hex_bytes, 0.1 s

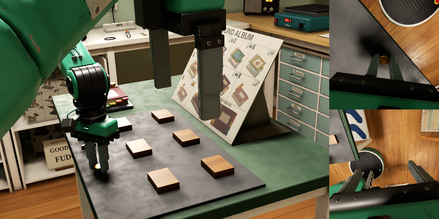R 13 141 417, 0 100 0, 40 0 -92, 110. L -184 451 816, 0 100 0, -85 0 52, 24. Camera 474, -2 36 93, 100 6 0

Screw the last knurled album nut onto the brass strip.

8008008008008008000007FC8027B97F57F5801FF2
